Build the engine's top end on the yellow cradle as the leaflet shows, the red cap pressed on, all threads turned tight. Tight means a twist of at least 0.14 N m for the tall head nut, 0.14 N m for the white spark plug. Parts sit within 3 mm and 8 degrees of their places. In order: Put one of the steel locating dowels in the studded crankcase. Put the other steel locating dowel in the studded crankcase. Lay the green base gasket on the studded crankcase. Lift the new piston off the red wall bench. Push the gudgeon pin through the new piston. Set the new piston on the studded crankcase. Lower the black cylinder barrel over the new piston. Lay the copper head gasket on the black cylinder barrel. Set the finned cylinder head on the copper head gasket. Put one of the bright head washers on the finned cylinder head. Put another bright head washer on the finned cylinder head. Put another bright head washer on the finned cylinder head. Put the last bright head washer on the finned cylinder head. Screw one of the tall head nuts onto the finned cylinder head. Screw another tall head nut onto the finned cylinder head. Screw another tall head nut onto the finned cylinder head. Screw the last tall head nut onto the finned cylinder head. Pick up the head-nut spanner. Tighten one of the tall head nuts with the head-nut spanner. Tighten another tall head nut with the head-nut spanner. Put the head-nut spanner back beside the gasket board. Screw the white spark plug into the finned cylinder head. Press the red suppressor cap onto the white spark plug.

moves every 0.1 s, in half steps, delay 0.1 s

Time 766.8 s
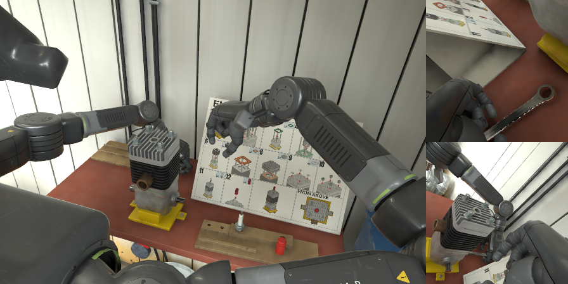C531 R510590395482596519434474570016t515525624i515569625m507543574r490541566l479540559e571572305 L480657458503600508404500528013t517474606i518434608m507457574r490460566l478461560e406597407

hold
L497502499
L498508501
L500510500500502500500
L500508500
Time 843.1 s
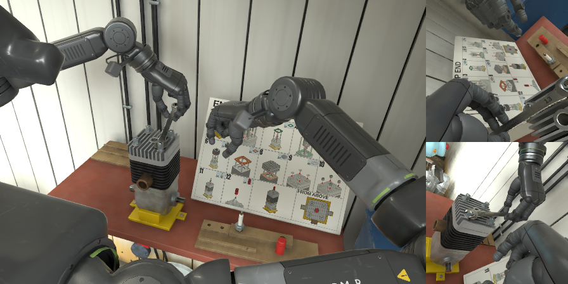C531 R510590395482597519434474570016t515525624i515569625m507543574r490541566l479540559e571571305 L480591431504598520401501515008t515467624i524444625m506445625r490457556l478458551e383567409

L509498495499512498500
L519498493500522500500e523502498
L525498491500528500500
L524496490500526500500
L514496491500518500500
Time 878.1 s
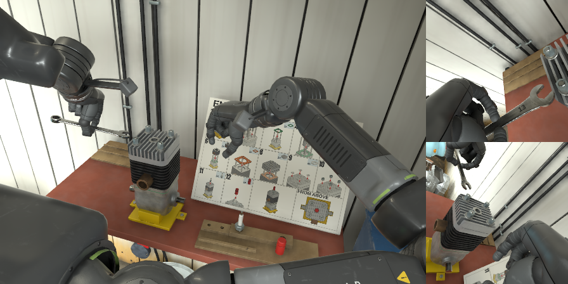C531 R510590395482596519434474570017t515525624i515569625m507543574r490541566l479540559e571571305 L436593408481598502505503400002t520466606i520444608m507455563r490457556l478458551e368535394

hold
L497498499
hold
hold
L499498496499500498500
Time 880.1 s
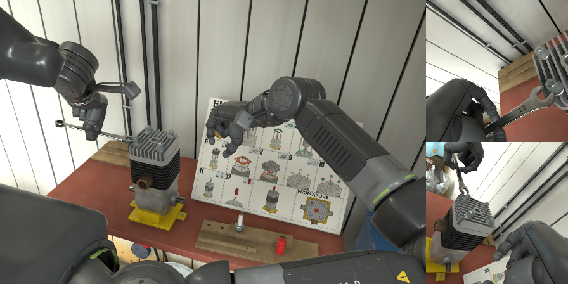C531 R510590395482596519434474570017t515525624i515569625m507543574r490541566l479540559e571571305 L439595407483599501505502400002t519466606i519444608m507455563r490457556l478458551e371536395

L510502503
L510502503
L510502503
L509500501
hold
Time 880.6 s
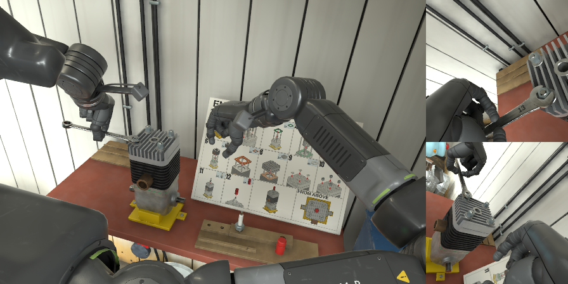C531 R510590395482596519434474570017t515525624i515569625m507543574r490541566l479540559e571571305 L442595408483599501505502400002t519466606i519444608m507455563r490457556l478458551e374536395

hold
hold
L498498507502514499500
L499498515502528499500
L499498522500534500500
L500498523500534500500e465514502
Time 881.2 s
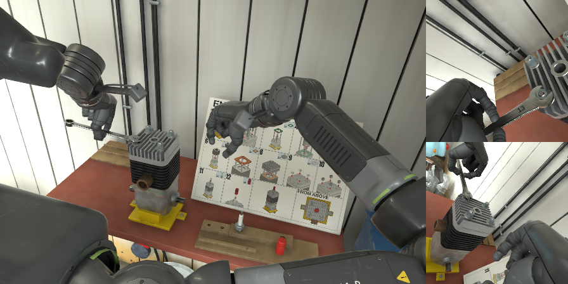C531 R510590395482596519434474570017t515525624i515569625m507543574r490541566l479540559e571571305 L442596410483599503495502400002t519466606i519444608m507455563r490457556l478458551e371538396

L503498522500536500500
L505498520502536499500
L505498520502534499500
L507498519499534498500
L509496520499534498500
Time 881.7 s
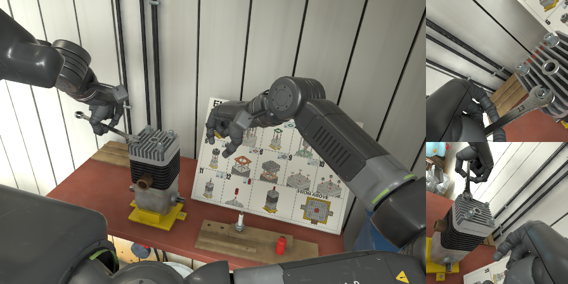C531 R510590395482596519434474570017t515525624i515569625m507543574r490541566l479540559e571572305 L443596416485598508464502407002t519466606i519444608m507455563r490457556l478458551e363542397

L509498520500532500500
L506498513500520500500
hold
hold
hold
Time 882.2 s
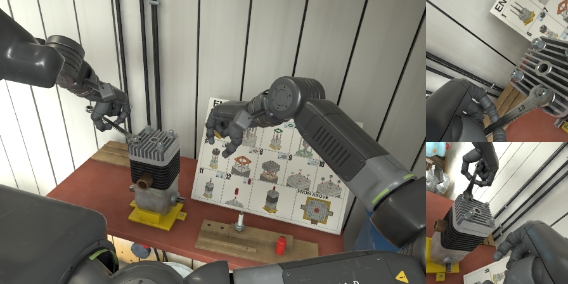C531 R510590395482596519434474570017t515525624i515569625m507543574r490541566l479540559e571572305 L445596419487599511445502416002t519466606i519444608m507455563r490457556l478458551e358547398

L504498505500508500500
L507498508500516500500
L508498510500520500500e492506501
L508498510499520498500
L506498506
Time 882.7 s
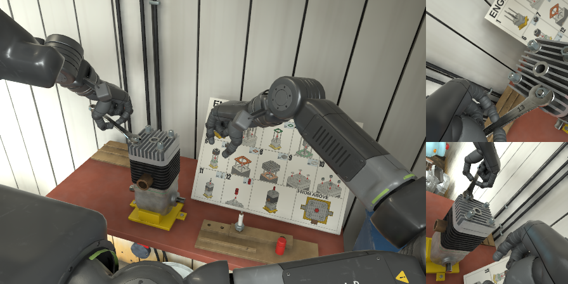C531 R509590395482597519434474570017t515525624i515569625m507543574r490541566l479540559e570571305 L446596421488599513436502423002t519466606i519444608m507455563r490457556l478458551e356548398

L503498503500504500500
hold
hold
L496496495500486500500
L490496491500478500500
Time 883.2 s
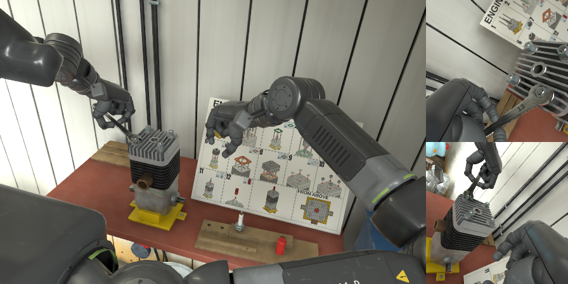C531 R510590395482597519434474570017t515525624i515569625m507543574r490541566l479540559e571571305 L447596421489599513433502426002t519466606i519444608m507455563r490457556l478458551e356549398

L493498492500482500500
hold
hold
L497496497
hold
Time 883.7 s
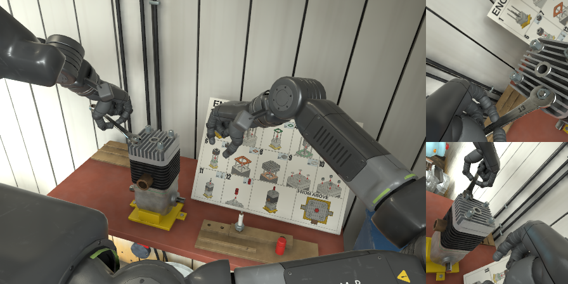C531 R510590395482596519434474570017t515525624i515569625m507543574r490541566l479540559e571571305 L446596420488599512441502419002t519466606i519444608m507455563r490457556l478458551e357547398

hold
L497498499
L496498499
L492496501
L490496501
hold
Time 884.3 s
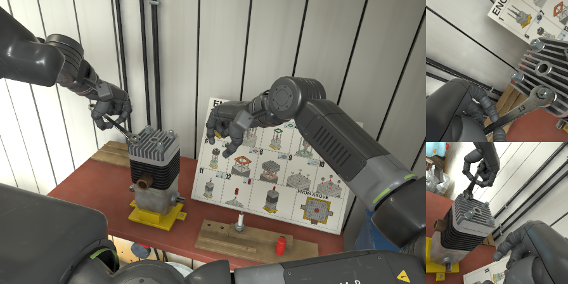C531 R510590395482596519434474570017t515525624i515569625m507543574r490541566l479540559e571571305 L445595421487599512441502419002t519466606i519444608m507455563r490457556l478458551e356547398

hold
hold
L492496501
L484494503
L480486505
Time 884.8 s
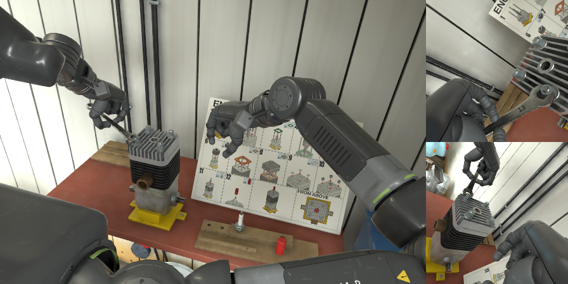C531 R510590395482596519434474570017t515525624i515569625m507543574r490541566l479540559e571571305 L444595421488599512441502419002t519466606i519444608m507455563r490457556l478458551e356548398

L479480505
L479478507499496498500
L479486512499490498500
L469516521499480496500e483506495
L456550532500470494500
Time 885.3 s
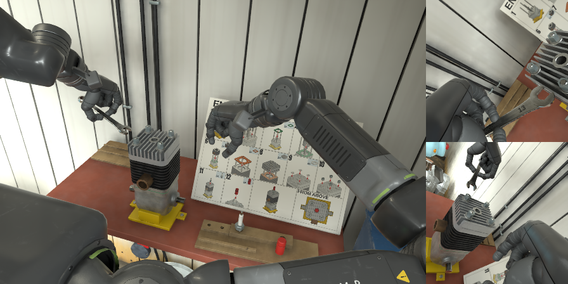C531 R510590395482596519434474570017t515525624i515569625m507543574r490541566l479540559e571571305 L438593425488599510448503415002t519466606i519444608m507455563r490457556l478458551e350548396

L451570536500464494500
L450572539500464494500
L454570537500464494500
L457568534500464494500e489530506
L464570531502464493500e499528509
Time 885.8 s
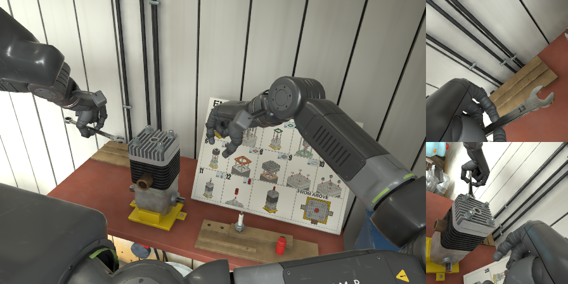C531 R510590395482597519434474570017t515525624i515569625m507543574r490541566l479540559e571571305 L427610434491599507475504403002t519466606i519444608m507455563r490457556l478458551e346556397

L474570530502464495500e510528516
L484570527502464495500
L492570526502464495500
L498572524502464493500
L503570522504464492500
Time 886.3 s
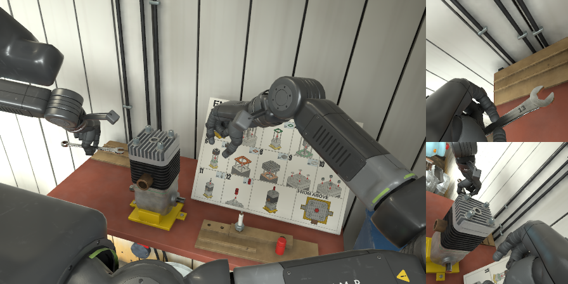C531 R510590395482597519434474570017t515525624i515569625m507543574r490541566l479540559e571571305 L422632442495600505511506401002t519466606i519444608m507455563r490457556l478458551e350567402

L505570520504464494500e549532525
L507570519502464495500
L508566516502468495500
L506562513502474495500
L503558508503484497500
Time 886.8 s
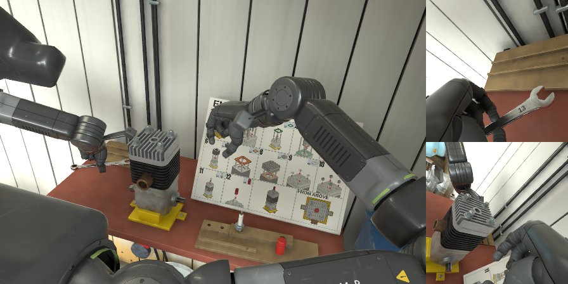C531 R510590395482596519434474570017t515525624i515569625m507543574r490541566l479540559e571571305 L424648447498600507538507408002t519466606i519444608m507455563r490457556l478458551e360574407

L499552503e515528506
L497536499e510516503
L497520499500500500500t500488494
L499508498
hold
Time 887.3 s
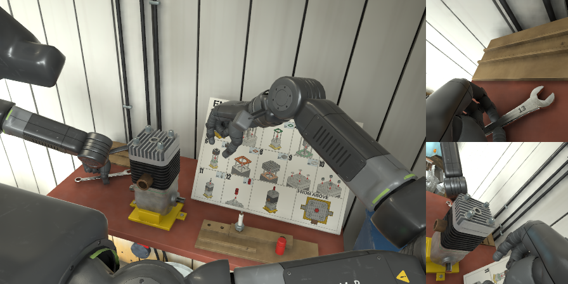C531 R510590395482596519434474570017t515525624i515569625m507543574r490541566l479540559e571571305 L424659448498600507543507410002t518466606i519444608m507455563r490457556l478458551e364581409

hold
hold
L497498499
Lt501491496i501508495
L497500499t500497499i500503499
Lt500501500i501500500
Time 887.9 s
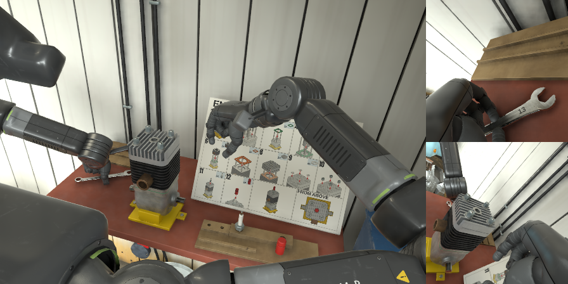C531 R510590395482596519434474570017t515525624i515569625m507543574r490541566l479540559e571571305 L424659448498600507542507410002t518466606i519443608m507455563r490457556l478458551e364581409

Lt500502500i501499500
Lt500503500i500499499
Lt500503500i499498499
Lt500506502i499493500m500501502r500501501l500501501
L499498498t500509502i499492500m500501505r500501502l500502504
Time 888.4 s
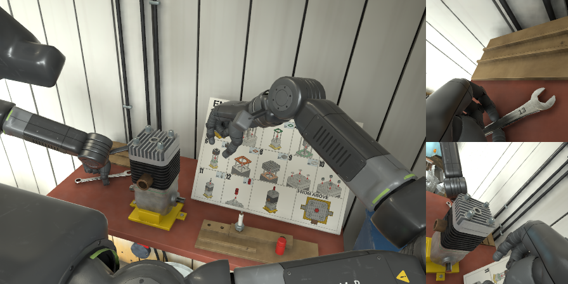C531 R510590395482596519434474570017t515525624i515569625m507543574r490541566l479540559e571571305 L424659448498600507543507410005t518468605i519441608m507455563r490457556l478458551e364581409

Lt499509502i499494500m500502507r500502506l500501503
Lt499508501m500501507r500501504l501501505
Lm500500506l501501504
Lr500502503l501501504
Lr500502503l500500502
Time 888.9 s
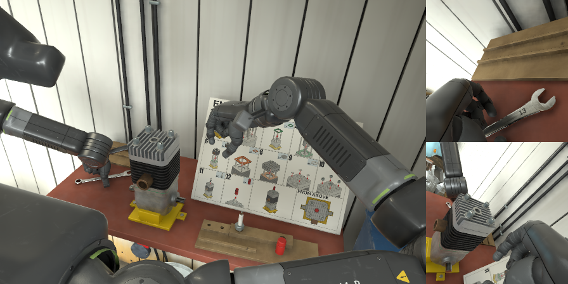C531 R510590395482596519434474570017t515525624i515569625m507543574r490541566l479540559e571571305 L424659448498600507543507410017t517477606i517433608m507457572r490459561l479461557e364581409

Lt500502501r500501503l500500502
Lm500500501
Lt500501501r500499502
L499492498
L499484498t500500501
L497476499500508500500t500498500
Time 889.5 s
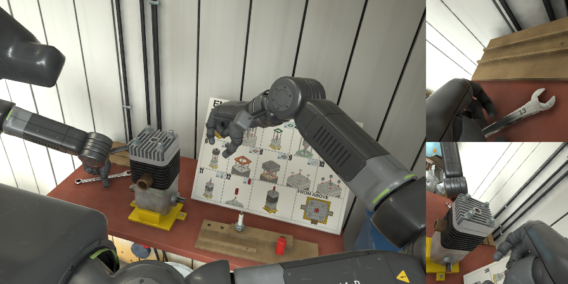C531 R510590395482596519434474570017t515525624i515569625m507543574r490541566l479540559e571571305 L424659447498600507543507410018t517477607i517433608m507456574r490460565l479461560e364581409

L497476499500518500500t501496500
L499480498501528502500
L499486498501534502500
L498492501499538503500e473486490
L498494501498538501500e471486489
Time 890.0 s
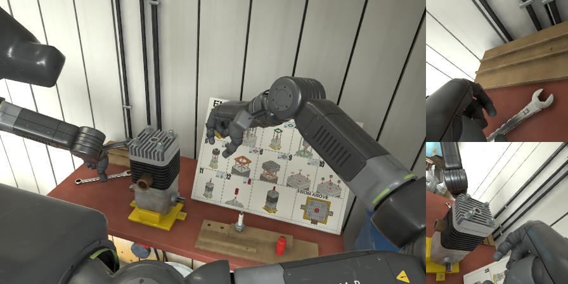C531 R510590395482596519434474570017t515525624i515569625m507543574r490541566l479540559e571571305 L424654447499600507522507403014t518474607i517433608m507456574r490460566l479461560e357577407

L500494500498538501500
L499496498498538501500
L497494499498540501500
L497494499499540503500
L500494500501540502500e479490488
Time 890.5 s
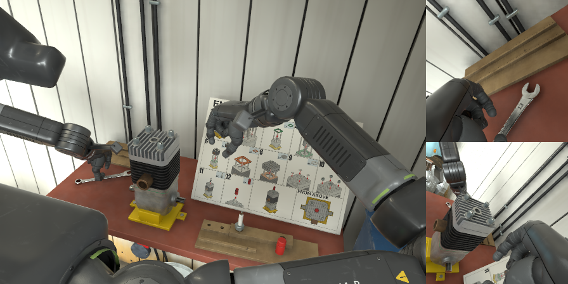C531 R510590395482596519434474570017t515525624i515569625m507543574r490541566l479540559e571572305 L424653448499600506490505401014t518474607i517433608m507456574r490460566l479461560e350576404

L500496500498538501500
L500496500498540501500
L497496499498540501500
L497496499498540501500
L499496498498538501500
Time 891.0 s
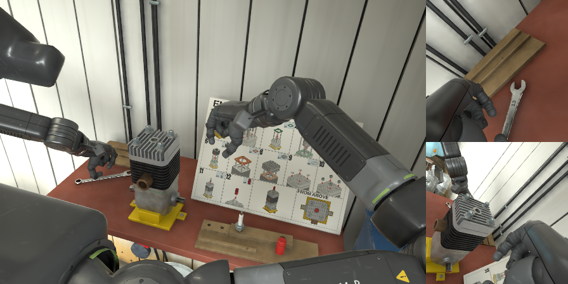C531 R510590395482597519434474570017t515525624i515569625m507543574r490541566l479540559e571571305 L425652448499600504452504412014t518474607i517433608m507456574r490460566l479461560e343573400

L500496500501538502500e489496493
L500496500501540502500e490502495
L499496498499540503500e490508495
L499498498499540503500
L500494500500542500500
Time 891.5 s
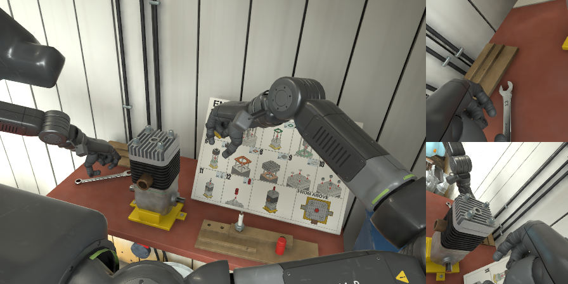C531 R510590395482597519434474570017t515525624i515569625m507543574r490541566l479540559e571572305 L425652448499600504427502432014t518474607i517433608m507456574r490460566l479461560e341574399

L499500498500542500500
L499498498500540500500
L499498498500540500500
L499498498503540501500
L499498498503540501500
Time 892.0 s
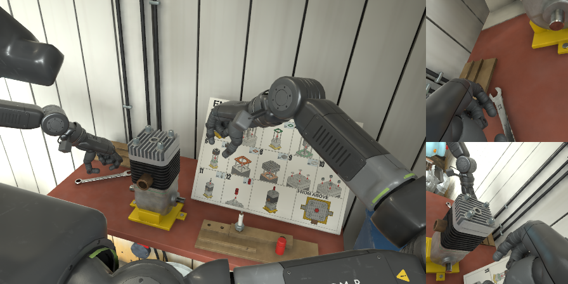C531 R510590395482597519434474570017t515525624i515569625m507543574r490541566l479540559e571571305 L425652448500600504407501463014t518474607i517433608m507456574r490460566l479461560e341576399

L499498498500542500500
L499500498500542500500
L499500498502540499500
L499500498503540501500
L499500498502540499500
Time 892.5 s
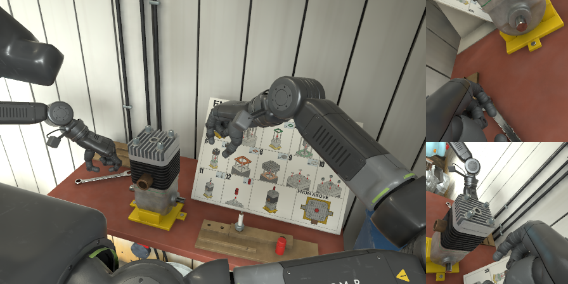C531 R510590395482597519434474570017t515525624i515569625m507543574r490541566l479540559e571571305 L425652448502600505400502502014t518474607i517433608m507456574r490460566l479461560e344585401

L499500498502540499500
L499500498502540499500e529508515
L500500500502540499500
L500500500502540499500
L499500498502540499500
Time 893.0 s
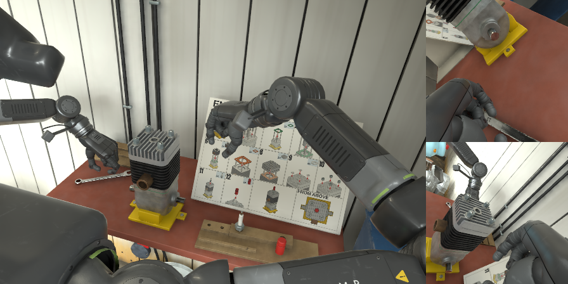C531 R510590395482597519434474570017t515525624i515569625m507543574r490541566l479540559e571572305 L425653448504600505406502534014t518474607i517433608m507456574r490460566l479461560e349588404

L499500498503540501500
L499498498503540501500
L499500498500540500500
L497500499500540500500e545502514
L500500500502540499500
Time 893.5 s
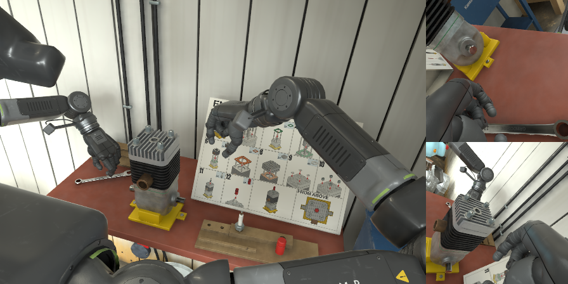C531 R510590395482597519434474570017t515525624i515569625m507543574r490541566l479540559e571571305 L425653448506600505424501565014t518474607i517433608m507456574r490460566l479461560e358590407

L500498500502540499500
L499502498503540501500
L499500498503536501500
L499498498500522500500
hold
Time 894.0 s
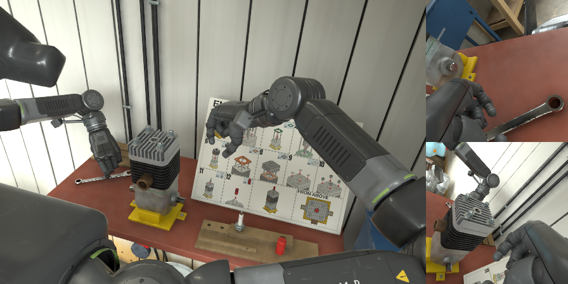C531 R510590395482597519434474570017t515525624i515569625m507543574r490541566l479540559e571571305 L425653448507600504452500588014t518474607i517433608m507456574r490460566l479461560e369591410

hold
hold
L499506498502504499500
L499512498502508499500
L501520497500512500500
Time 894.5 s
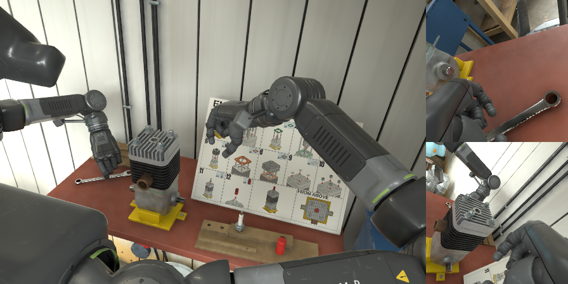C531 R510590395482596519434474570017t515525624i515569625m507543574r490541566l479540559e571571305 L426655448508600504458500591014t518474607i517433608m507456574r490460566l479461560e371592410

L502522499500512500500
L501520497500508500500
L499512498
L497504499
Lt500501499i500501500
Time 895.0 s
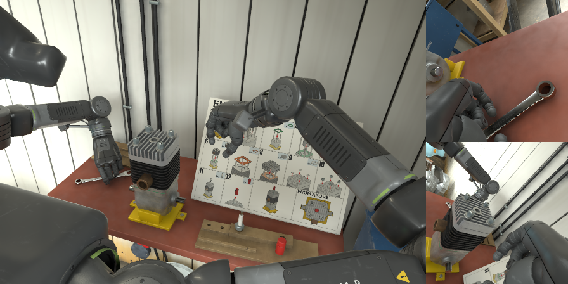C531 R510590395482596519434474570017t515525624i515569625m507543574r490541566l479540559e571571305 L426659448508600503463501593014t518474607i517433607m507456574r490460566l479461560e375594410

Lt499498499i500503499m500500499r500500499l500500499
Lt500496498i501505498m500500497r500500497l501500497
Li501504499
Lt500497499i500503499m500500497r500500497l501499497
Lt500497500i500502500m500500497r500500497l501500497
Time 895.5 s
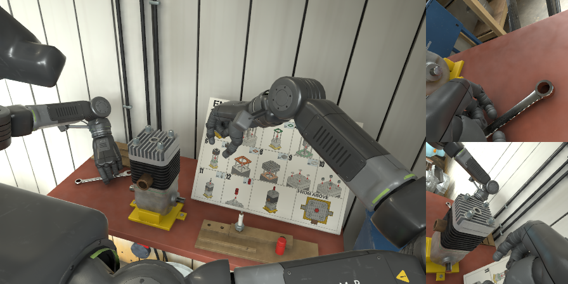C531 R510590395482597519434474570017t515525624i515569625m507543574r490541566l479540559e571571305 L426659448508600503463500593008t517470605i518438606m507456571r491460563l479461557e375594410

Li500502500m500500497l500500498
Lt500498500i500503500m500500497r500500497l500500498
Lt500500501i499500502m499500505r499500505l500500505
Lt500497501i500503502
Lt500496501
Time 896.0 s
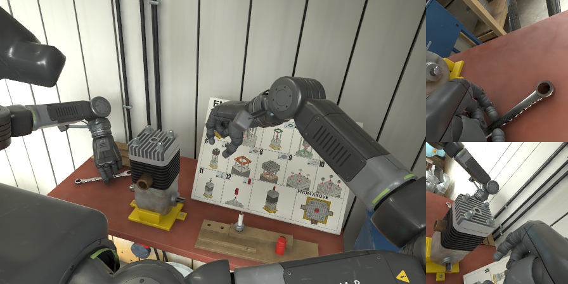C531 R510590395482596519434474570017t515525624i515569625m507543574r490541566l479540559e571571305 L426659448508600503463500593004t517467606i518440607m506457572r490460564l479461558e375594410

Li500504501l500500501
Lt500500499i500501500
Lt501498498i501503498m500500499r500499499l500500498
L497498499m500500497r500500497
L497494499t501496499i501504499l501500497e503490501
L497490499m500500497r500500497
L499486498m500500497r500500497l501499498
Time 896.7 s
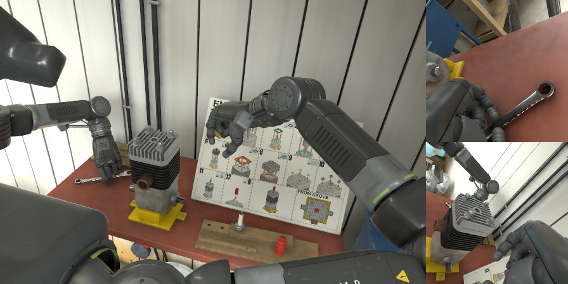C531 R510590395482597519434474570017t515525624i515569625m507543574r490541566l479540559e571571305 L426659448508600503463500593002t518466606i519441608m506457571r490460563l479461557e375594410

L499484498t500496498i500504498m501500497l500500498
L499478498m501500497r500499498l500500498
L499474498
L497476499t500495498i501505498m500499498r500499498l500499498
L497482499
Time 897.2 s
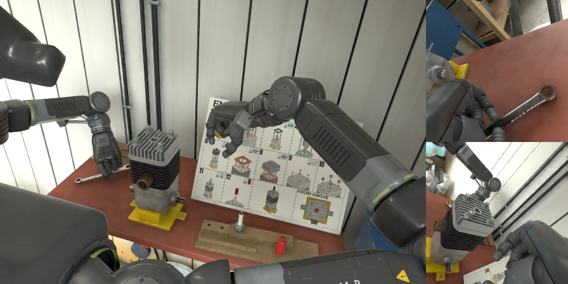C531 R510590395482596519434474570017t515525624i515569625m507543574r490541566l479540559e571571305 L426655448508600503463500593001t518466606i518442608m507457567r490459560l479461554e374591410

L499490498m500500497r500499497l500499498
hold
Lm500499498l500499498
hold
Lr500499499
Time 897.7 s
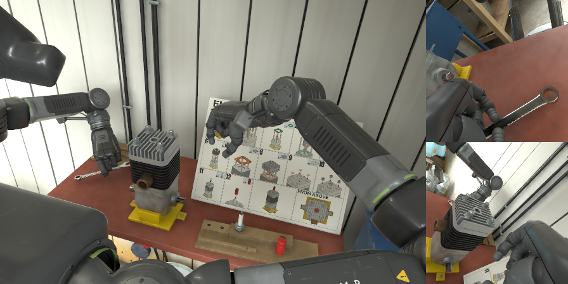C531 R510590395482596519434474570017t515525624i515569625m507543574r490541566l479540559e571571305 L426652448508600503463500593002t517466607i519442608m507455563r490458556l478459551e373590410

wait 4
L506498500500496500500
L516498503500492500500
L530496508500484500500
L541496513500478500500
L553494518500472500500
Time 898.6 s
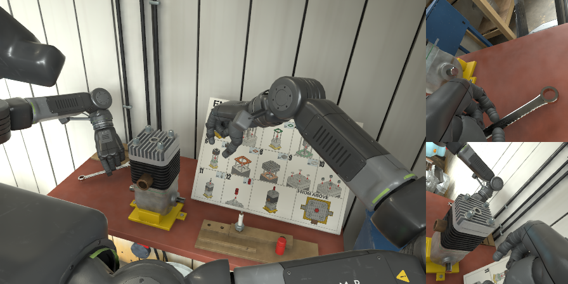C531 R510590395482597519434474570017t515525624i515569625m507543574r490541566l479540559e571571305 L430652449508600503458500591002t517466607i519442608m507455563r490457556l478459551e376591410

L558494520502470499500
L560494520502468499500
L560496520502468499500
L559494518500468500500
L561494517500468500500e547496496
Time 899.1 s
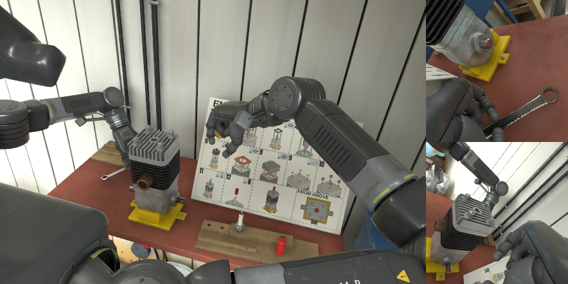C531 R510590395482597519434474570017t515525624i515569625m507543574r490541566l479540559e571571305 L446652455506600505433500574002t517466607i519442608m507455563r490457556l478459551e389592410

L562496513502468499500e542496498
L563496510502470499500e539498495
L563498506502470499500e536502494
L562500502502470499500e530502496
L563498499501470497500
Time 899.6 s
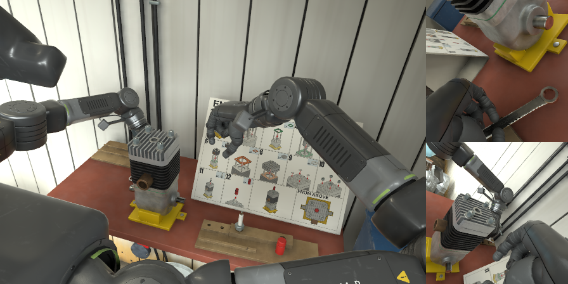C531 R510590395482597519434474570017t515525624i515569625m507543574r490541566l479540559e571572305 L462652458504600507416500555002t517466607i519442608m507455563r490457556l478459551e397592409

L561500498499470498500
L559502499500470500500
L552504499502474499500
L535512498502482499500
L516522499
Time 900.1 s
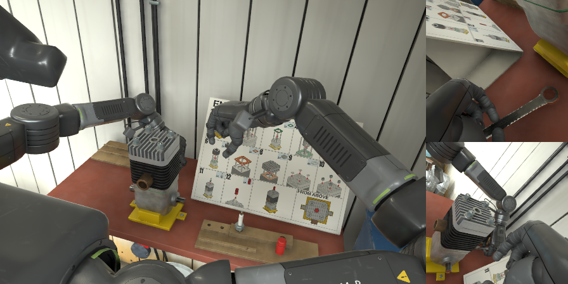C531 R510590395482596519434474570017t515525624i515569625m507543574r490541566l479540559e571571305 L478653458502600508405500531002t517466607i519442608m507455563r490457556l478459551e405592408

L504522499
L499518496
L497514497
L497512499
L497506499500498500500
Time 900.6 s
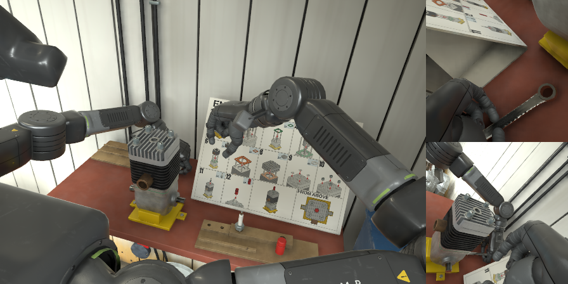C531 R510590395482596519434474570017t515525624i515569625m507543574r490541566l479540559e571571305 L480659458502600508404500527002t517466607i519442608m507455563r490457556l478459551e409596406

hold
L497502497
Lt501496498i500504497m500501501r500500501l501500501
hold
Lt501497499i501503498
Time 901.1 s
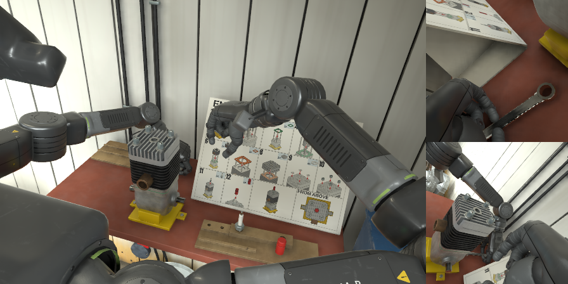C531 R510590395482596519434474570017t515525624i515569625m507543574r490541566l479540559e571571305 L480659458502600508403500526002t517466606i518442608m507455564r490457557l478459551e409596406

Lt500499500i500501500m500499500l499500500
Lt500500501i500500501m500499499r500500499l499500499
Lt500502500i500499500
Lt500503500i500498500
Lt500503500i500497500
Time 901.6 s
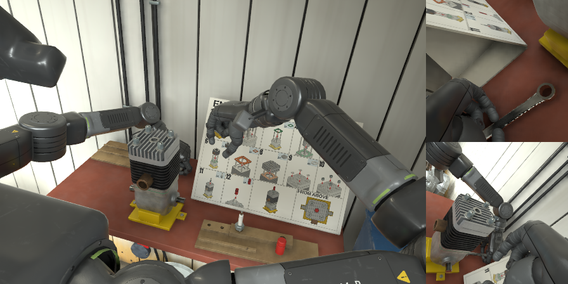C531 R510590395482596519434474570017t515525624i515569625m507543574r490541566l479540559e571571305 L480659458502600508404500526004t517468606i518441608m507455563r490458556l477459551e409596406

Lt500506501i499492500m500501502r500500501l501500501
Li498489501m500501505r500500503
Lt500503500i498489501m500502507r500501504l501502505
Lm499501507r500502507l500501503
L497498499i499495501m499500506l501502506
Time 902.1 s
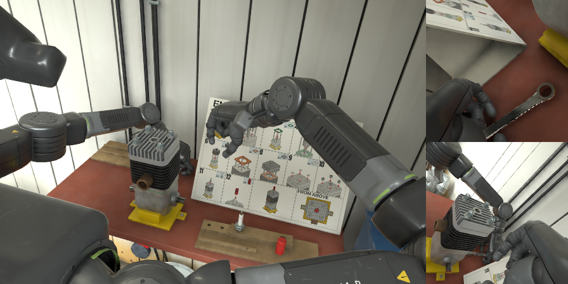C531 R510590395482596519434474570017t515525624i515569625m507543574r490541566l479540559e571571305 L480659458502600508404500526014t517473606i517431607m507457570r490459561l478460555e409596406

L497492499r500501505
L497482499i499498501l501501504
L497468499i500502500
L497458497i500504500
L497462497
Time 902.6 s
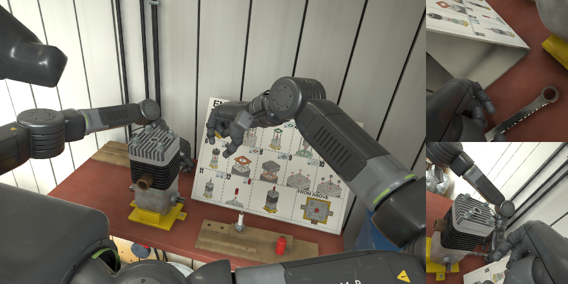C531 R510590395482596519434474570017t515525624i515569625m507543574r490541566l479540559e571571305 L480654459502600508404500526015t517473606i517430608m506456574r490460566l479461559e407593407

L497474497i500503500
L499486498e504488501
Le504492499
hold
L497496497
